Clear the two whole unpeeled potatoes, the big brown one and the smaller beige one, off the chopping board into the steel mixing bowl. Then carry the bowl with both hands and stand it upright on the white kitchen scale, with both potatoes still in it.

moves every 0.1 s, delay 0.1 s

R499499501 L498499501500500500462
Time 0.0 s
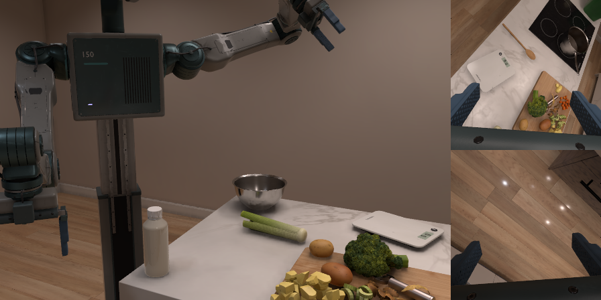C513 R408599438500600500595500533110e380577518 L581497569560573467500459409110e558484673

L497503497500503501500
L495510491501508502500
L492523479501517503500
L488537465502526504500
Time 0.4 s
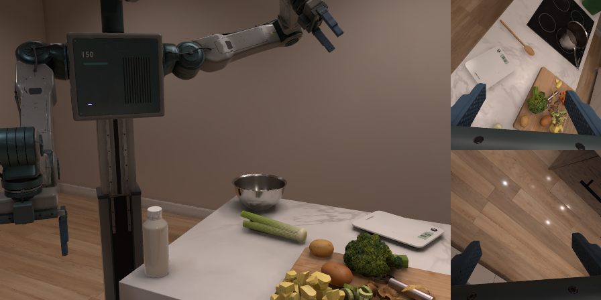C513 R408598438500600500595500533110e380577518 L580500565555575462493459409074e560490670

L487540460501528504500e521567469
L489533464500523503500e512544480
R498499500 L490523472498518501500e509538479
L490518476498515500500e508546475
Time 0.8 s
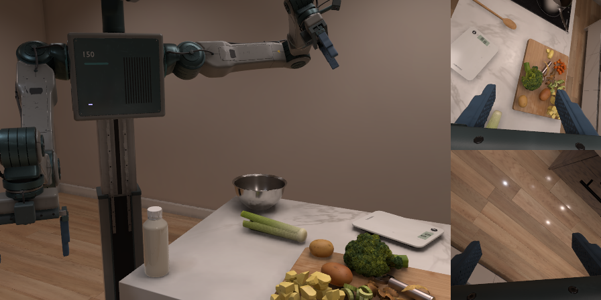C513 R409599438500600500595500533110e380577518 L577512553540577450470459414072e565506663

L489516478498515500500e507552471
L490521470497516500500
L491531455495521498500
L491540441492523497500
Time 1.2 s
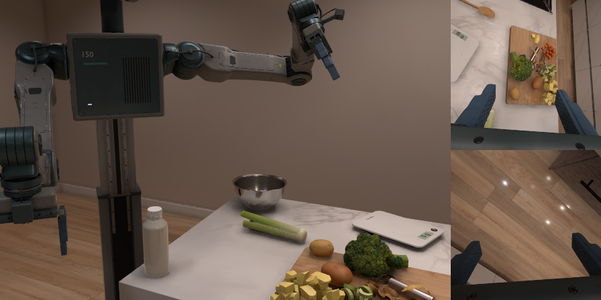C513 R407598439500600500595500533110e380577518 L573520541527575439451456424072e568528650

L492545434491522495500
L494546434492518494500
L495546436493513492500
L496548439495509492500
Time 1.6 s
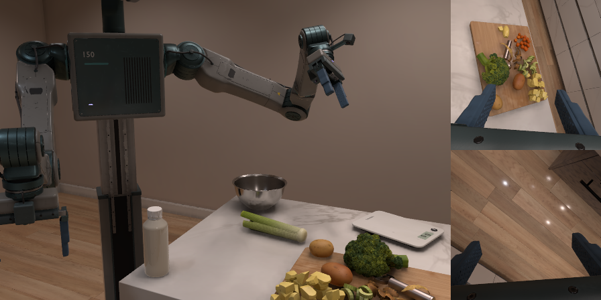C513 R408599438500600500595500533110e380577518 L572537517516567427432454443072e560557628

L497552442497505491500
L498556446500502491500
L498560450502500491500
L496563454505498491500
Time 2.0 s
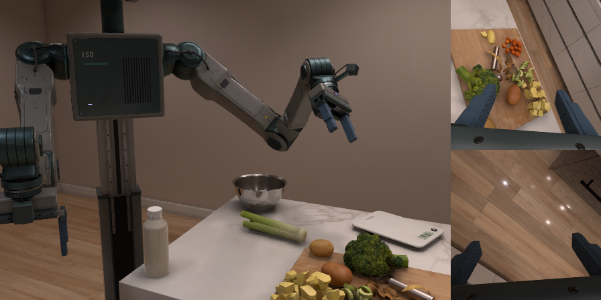C513 R408599438500600500595500533110e380577518 L571557497519564426425460447072e544577608

L493566459508497491500
L489568463511497490500
L484570468513497489500
L481570473515497489500
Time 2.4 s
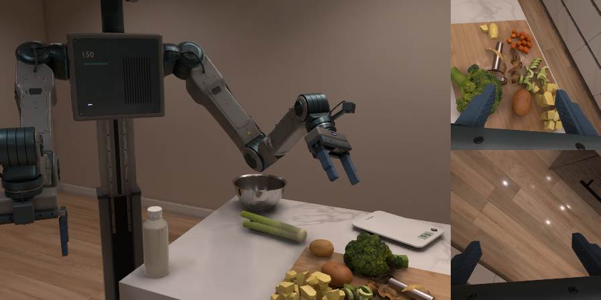C513 R408599438500600500595500533110e380577518 L569579484527569433423473442072e530586597

L478567478516497488500
L479558484515498489500
L482543490512499491500
L488527495508500494500
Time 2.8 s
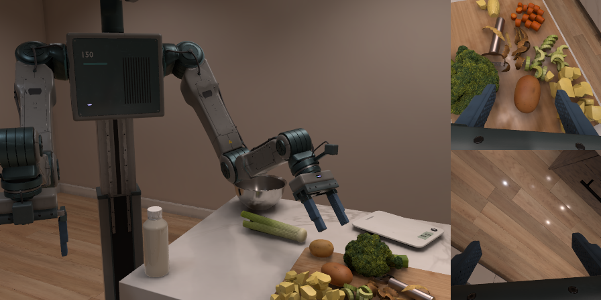C513 R408599438500600500595500533110e380578518 L562602476538576447422495438072e511593585

hold
R500498502 L498504502
hold
hold
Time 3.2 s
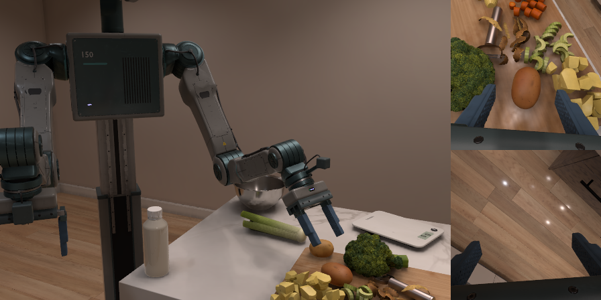C513 R408598438500600500595500533110e380578518 L560607476540577450422501438072e506594583

hold
L499498500
L499499500500500500495
L500502499
L501507498
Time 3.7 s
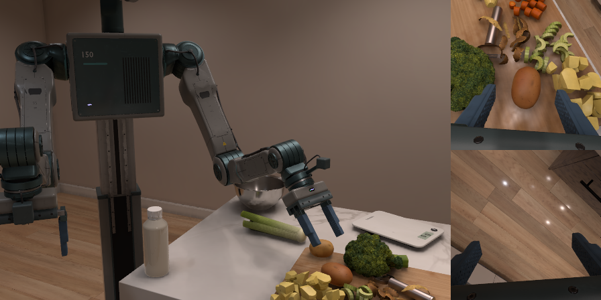C513 R408599438500600500595500533110e380577518 L560607475540577451422501438072e505594582

L503516495501499501500
L505525492
L507531490502500501500
L508532489
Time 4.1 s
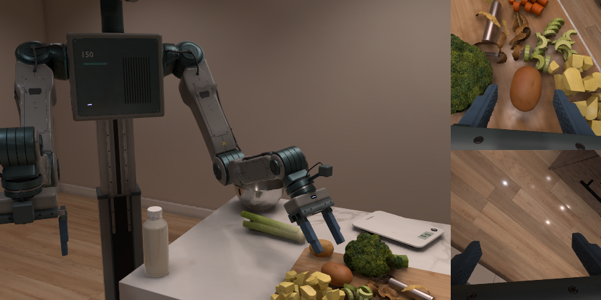C513 R408598438500600500595500533110e380577518 L561614473540578452422501437067e505593581

L508529489
L507525491
L505517494
L504510496
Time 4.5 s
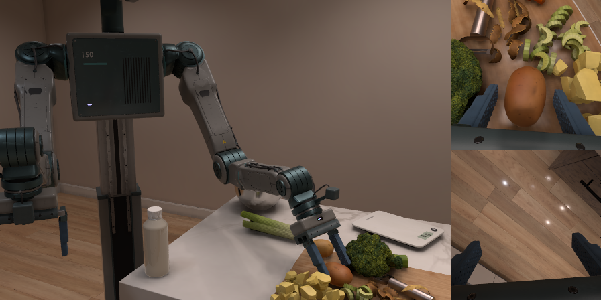C513 R408599438500600500595500533110e380578518 L564625469539579452422501437067e506591578

hold
L500501500
hold
hold
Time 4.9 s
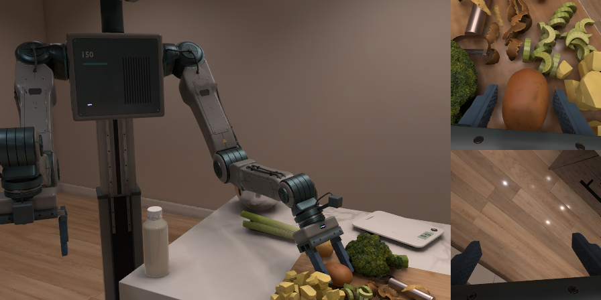C513 R408599438500600500595500533110e380578518 L565627468540578452422501437067e506590577

hold
hold
L499497502
hold
L499497502
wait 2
L499498501500499500460
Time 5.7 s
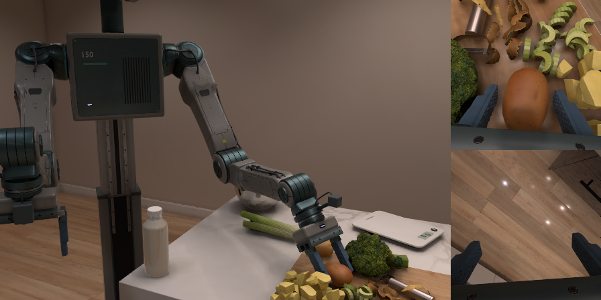C513 R408599438500600500595500533110e380578518 L565627468539579452422501437067e506591577

L499498501500499500460
L499498501500500500460
hold
hold
L499498501500500500490
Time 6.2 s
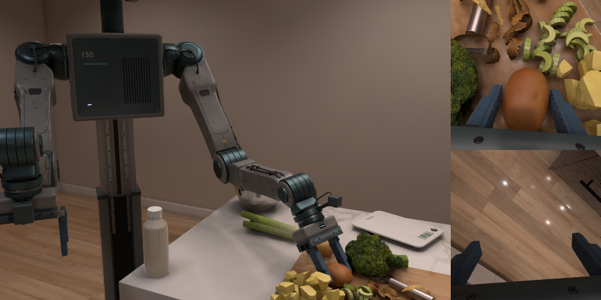C513 R408599438500600500595500533110e380578518 L565627468540579453422501437051e506591577

L499498501500500500490
L499498501500500500490
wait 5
L499493502
L498487502
L497477504
L496468506
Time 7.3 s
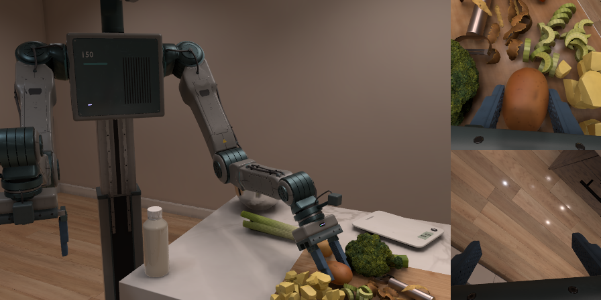C513 R408599438500600500595500533110e380578518 L564624468539579453422501437051e506591577

L495460509
L496456514501500502500
L499458526503499504500
L503461540505498507500
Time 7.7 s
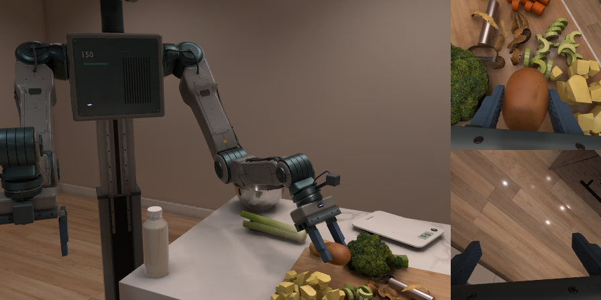C513 R408599438500600500595500533110e380578518 L563611472539579453422501437051e508591579

L508470555507497510500
L511476565508497513500
L513482571509497515500
L513483573510497515500
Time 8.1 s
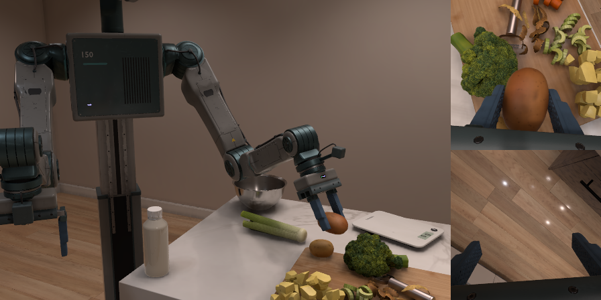C513 R408599438500600500595500533110e380578518 L566601491530587461425496434051e521590591

L510485574511495514500
L506486574511493513500
L499489575511491511500
L493491576511489510500
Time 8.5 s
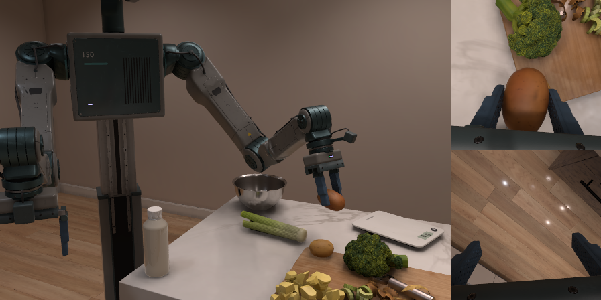C513 R408599438500600500595500533110e380577518 L570597516517595473430493429051e536586609

L486494577511487508500
L481496576511485506500
L476498574511483504500
L472500572511482502500
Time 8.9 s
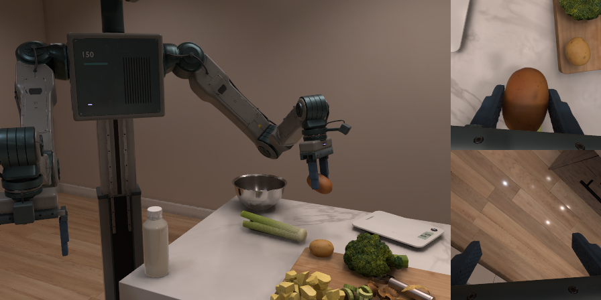C513 R408598438500600500595500533110e380577518 L566595542512598488443497418051e546579633

L468502570511481500500
L466504569511481498500
L463505568510480497500
L462506567509480495500
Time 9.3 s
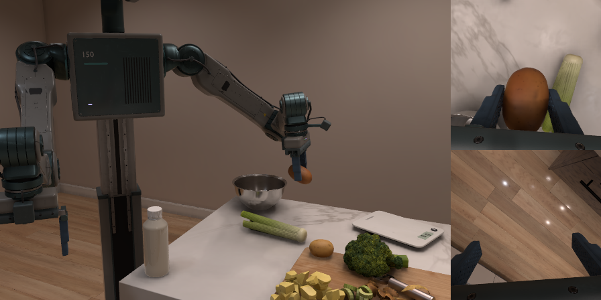C513 R408598438500600500595500533110e380577518 L555597566515599503462508408051e552566654

L460506565509480494500
L459507563508480493500
L459507561508480493500
L462506557507481492500
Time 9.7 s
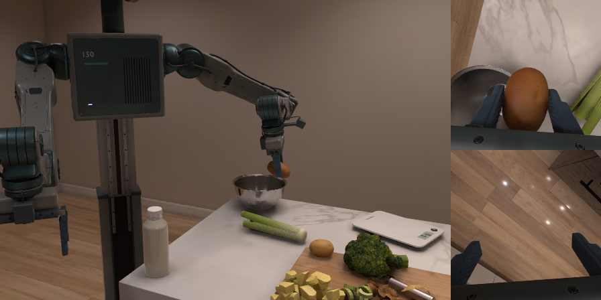C513 R408598438500600500595500533110e380577518 L542600589520597516486519403051e556550667

L470504545505485493500
L479503532504490495500
L489501518502494497500
hold
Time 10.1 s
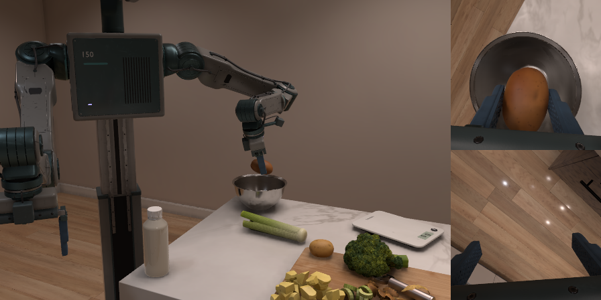C513 R408598438500600500595500533110e380577518 L532602603524594526504525403051e555548672

hold
hold
hold
L498503502499500501500
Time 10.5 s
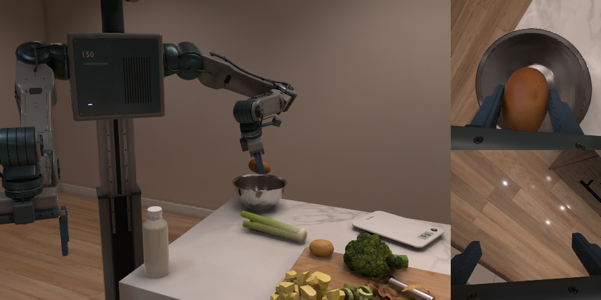C513 R408599438500600500595500533110e380577518 L531602604524593526506526404051e555548672

L498509502498499502500
L499520502497499503500
L499529502495498504500
L499537502493498505500
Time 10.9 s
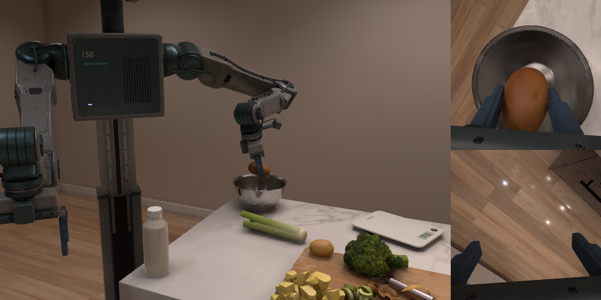C513 R408599438500600500595500533110e380577518 L531607604521595524506524403051e555546675

L499539503493498505500
L499539502493498506500
L499536502494498505500
L499530501494499504500
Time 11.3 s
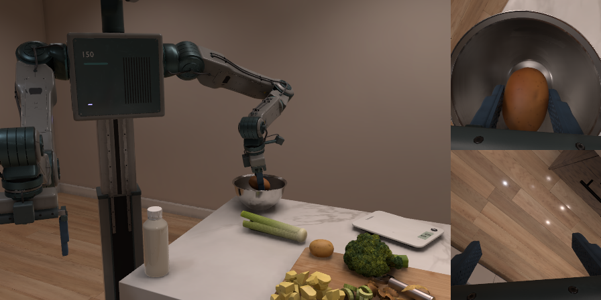C513 R408599438500600500595500533110e380577518 L531619605515597518507517402051e552547679

L498523501495499503500
L498516501497500502500
L498510501498500502500
hold
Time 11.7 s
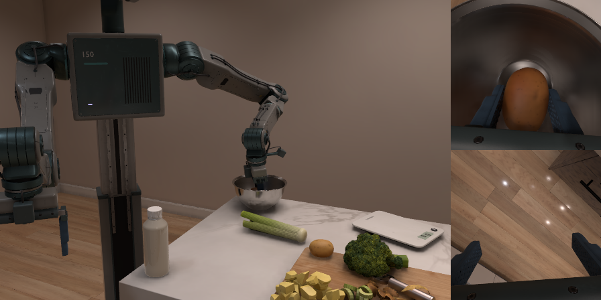C513 R408598438500600500595500533110e380577518 L531630605510599512508512401051e547552683

L499500501
hold
hold
L499499501500500500517
hold
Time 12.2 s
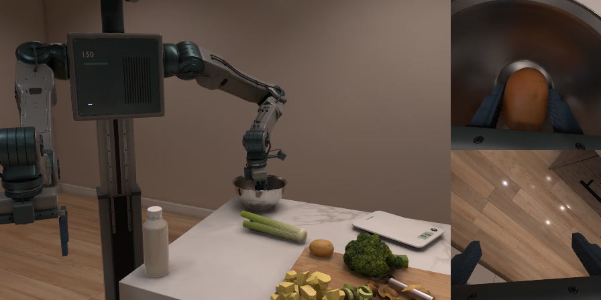C513 R408599438500600500595500533110e380577518 L531631605510599512507511401051e547552683

hold
L499498500
hold
hold
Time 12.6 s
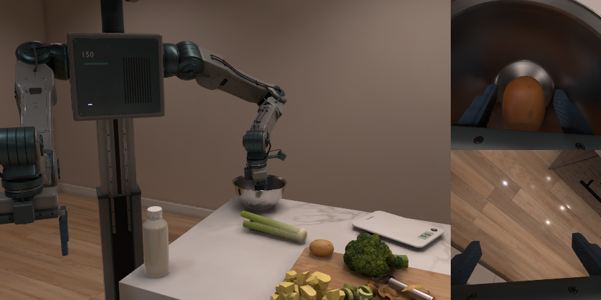C513 R408598438500600500595500533110e380577518 L531631605509599512507511401068e547552683

L499497501
L499493501501500499500
L499486501502500497500
L499475501504500496500
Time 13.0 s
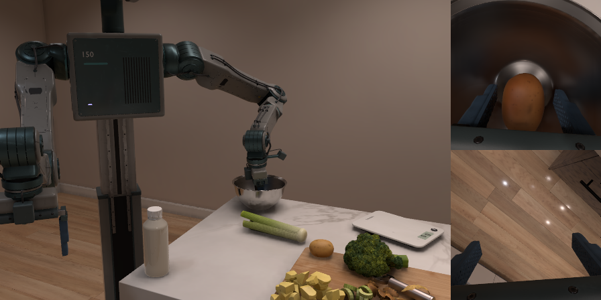C513 R408598438500600500595500533110e380577518 L531630605510599512507512401068e548551683

L499464501506500494500
L500457500507500493500
L501453496506501492500
L505456483500504489500
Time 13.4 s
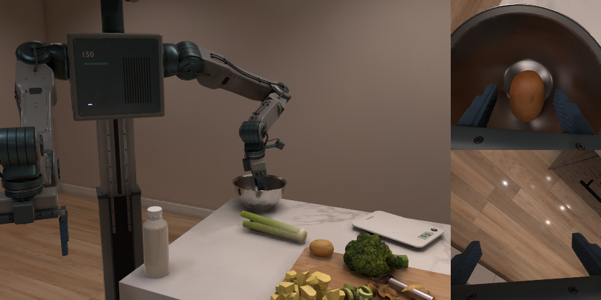C513 R408599438500600500595500533110e380577518 L531618605517597519508517402068e553548678

L509462467493508486500
L513477450484512484500
L515490440478514484500
L513497435478515483500
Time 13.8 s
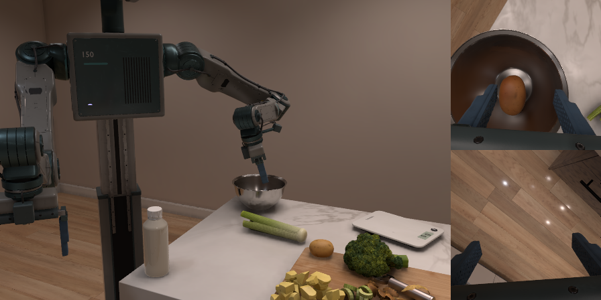C513 R408598438500600500595500533110e380577518 L535607592533594506500506400068e544567674

L510498433481514483500
L504495434486512484500
L500492436491510484500
L495489437495509485500
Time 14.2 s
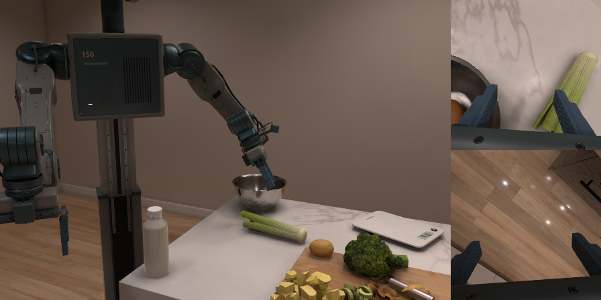C513 R408598438500600500595500533110e380577518 L539606569549585480483486402068e518598660

L492488436499508485500
L489486433503506485500
L489486430505504486500
L494488427506500487500
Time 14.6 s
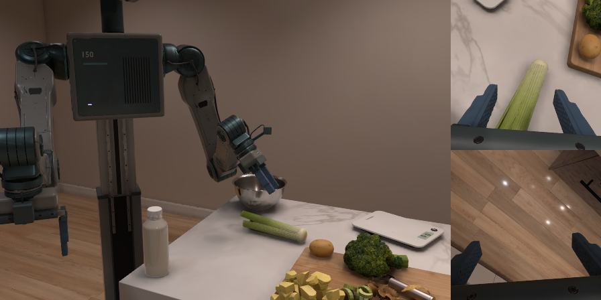C513 R408598438500600500595500533110e380577518 L537602546561575475473490404068e485613628

L502493427506497489500
L514502430506491491500
L526510435504487493500
L536517443502483495500
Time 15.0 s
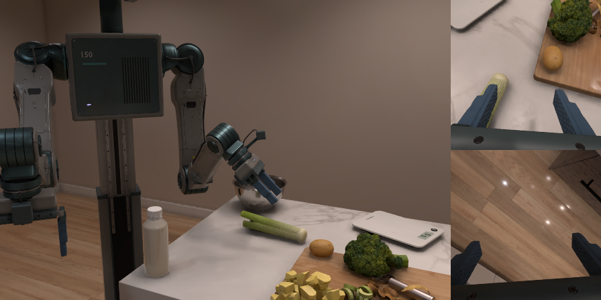C513 R407599438500600500595500533110e380577518 L537600524570570483477499403068e474611605

L540521453500482497500
L535518467499484498500
L525513479498489498500
L513507490499494499500
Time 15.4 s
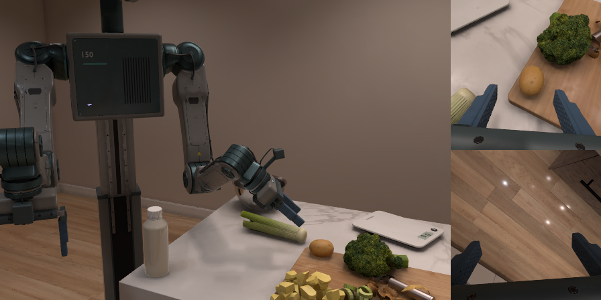C513 R408599438500600500595500533110e380577518 L551608505575566500499501400068e483602585

hold
hold
hold
hold
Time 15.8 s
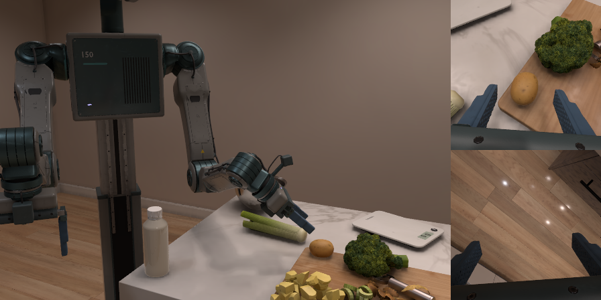C513 R408598438500600500595500533110e380578518 L553609503575566503503501400068e484601583

hold
hold
hold
L499499500
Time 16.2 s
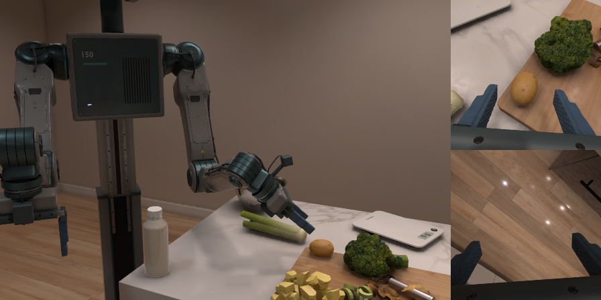C513 R408599438500600500595500533110e380577518 L553609503575566502503501400068e484601583

hold
hold
L500499501
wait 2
L502502502
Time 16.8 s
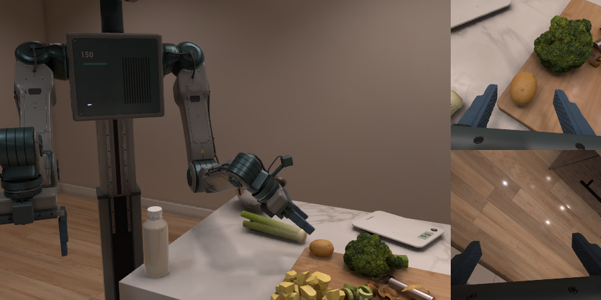C513 R408599438500600500595500533110e380577518 L553610503575566502503501400068e484601583

L504508502
L509517502
L513524502499500499500
L517529502
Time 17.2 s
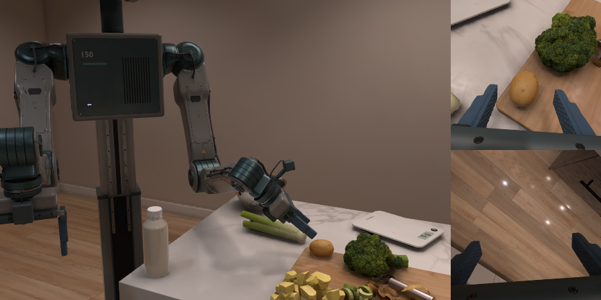C513 R408599438500600500595500533110e380577518 L556615503575566502503501400068e486602585

L519530502
L518527502
L516522502500500500500
L512515502
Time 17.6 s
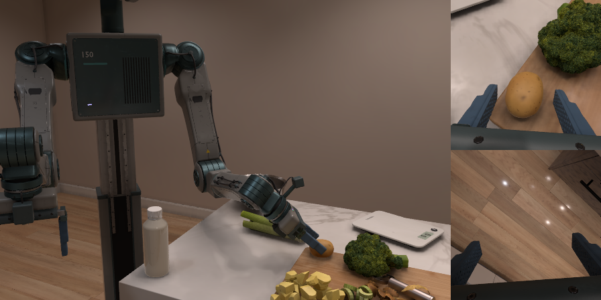C513 R408599438500600500595500533110e380577518 L563625503576565502503500400068e490602587

L507508502
L503503501
hold
L500499501
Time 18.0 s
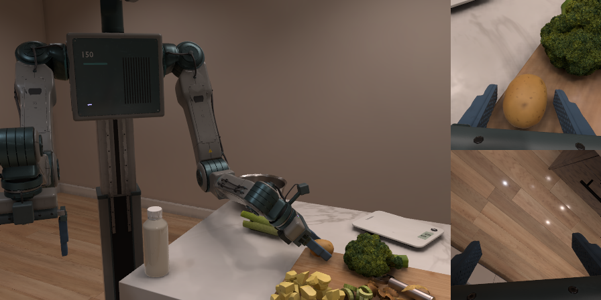C513 R408599438500600500595500533110e380577518 L565628504576565502503500400068e491602587

hold
hold
L500499501500500500460
L499498501500500500460
L499498501500500500460
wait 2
L500499501500500500460
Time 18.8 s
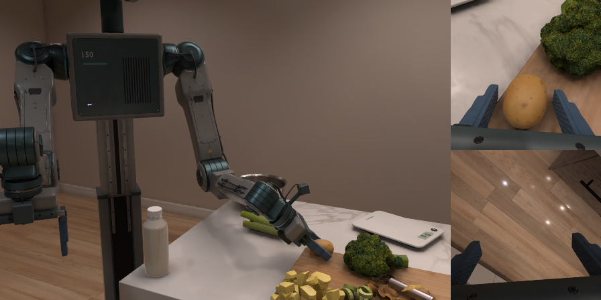C513 R408599438500600500595500533110e380577518 L565628504576565502503500400049e491602587

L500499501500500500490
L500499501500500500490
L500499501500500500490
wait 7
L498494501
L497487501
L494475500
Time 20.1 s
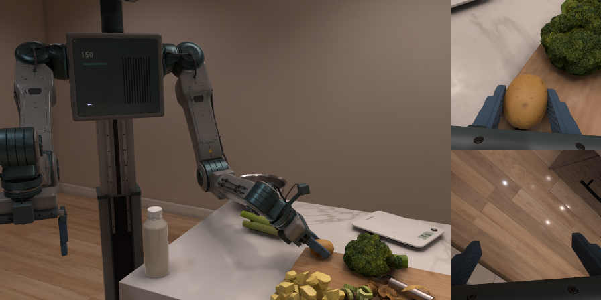C513 R408599438500600500595500533110e380577518 L565627504576565502503501400048e491602587

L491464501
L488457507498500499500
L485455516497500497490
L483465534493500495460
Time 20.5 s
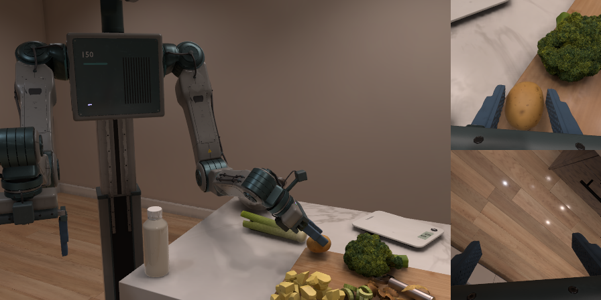C513 R408599438500600500595500533110e380577518 L562615505576565501503499400049e490602588

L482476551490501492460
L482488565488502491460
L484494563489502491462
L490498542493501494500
